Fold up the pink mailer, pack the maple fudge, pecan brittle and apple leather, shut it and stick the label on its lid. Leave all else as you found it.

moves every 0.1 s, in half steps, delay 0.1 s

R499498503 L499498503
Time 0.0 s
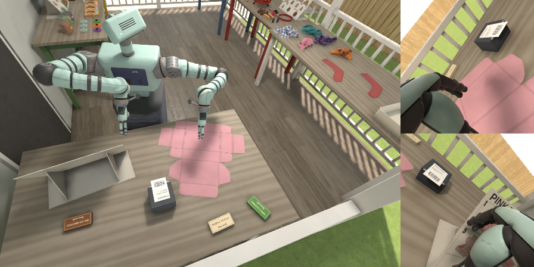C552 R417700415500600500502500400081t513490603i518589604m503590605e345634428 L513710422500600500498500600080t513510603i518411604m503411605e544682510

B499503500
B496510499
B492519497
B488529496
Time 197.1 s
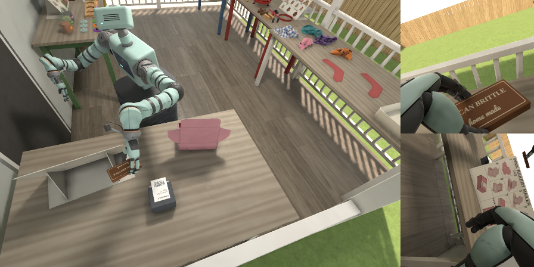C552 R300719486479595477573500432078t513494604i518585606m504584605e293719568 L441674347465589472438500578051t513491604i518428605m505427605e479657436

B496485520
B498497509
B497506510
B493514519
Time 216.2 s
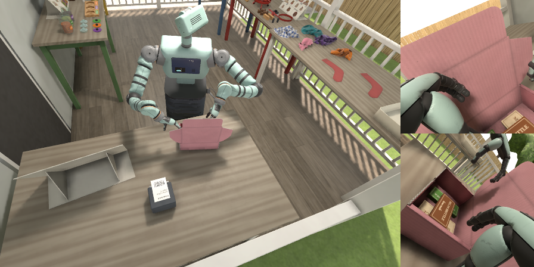C552 R472725432516598492597483482081t513490603i518588604m503589605e406722489 L526708439460591489502512599065t512500605i518422605m504422605e604698502

R458490501493530481500 L588494509472522489500e546510587
R459492503493530481500 L589516509473522487500
R461492502492530479500e496538549 L587530508473522487500
R460492500492530479500e502538548 L588540509473522487500
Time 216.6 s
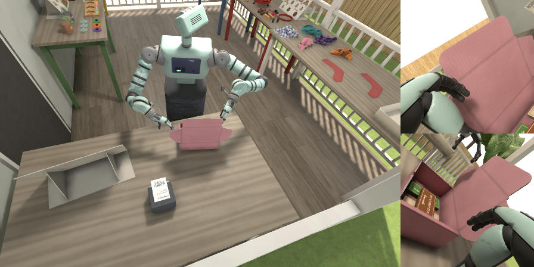C552 R462723432529594479584465459081t513489603i518589604m503589605e401732503 L547706441465591476523533592066t512500605i518422605m504422605e617698526

R464492496493530481500e506536544 L588544509473522487500
R471492492490530480500 L587546508471520488500
R478494484487528479500 L578544494470514490500e490548552
R488496477486528480500 L563538479468508494500e473570527
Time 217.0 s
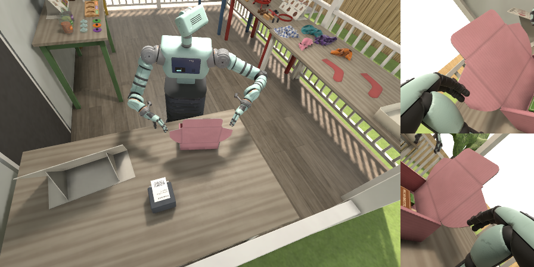C552 R455721430537586465566449445081t513489603i518589604m503589605e404739512 L567715442468587462540549578066t512500605i518422605m504422605e618705542

R504498464484526481500 L533528459466496499500
R519500453479524481500 L502516441470484506500
R527502444478524482500e557516502 L482506433473480509500
R534502443478522484500e538506494 L474502435474480511500
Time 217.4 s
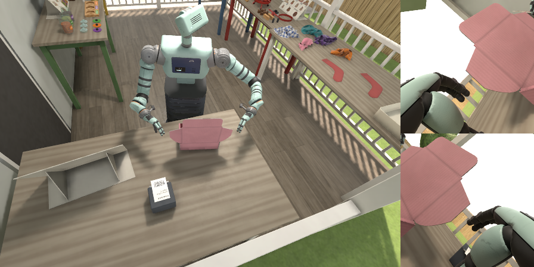C552 R457721420541574447546433441081t513489603i518589604m503589605e417744514 L572721430469575441534567566066t512500605i518422605m504422605e609721539

R524500463486514489500e521502496 L479498459483486506500
L489496488494494501500
R504496503497500499500
hold
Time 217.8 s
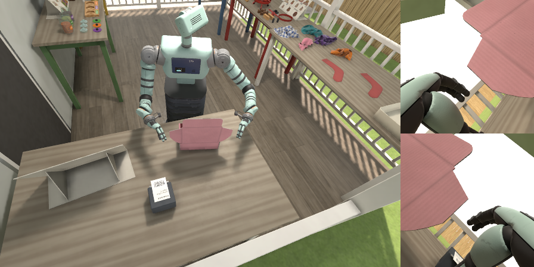C552 R461721413540567438537426444081t513489603i518589604m503589605e419744514 L569721422471567432526574562066t512500605i518422605m504422605e603727535

hold
hold
R498498501
R498498501 L496496502
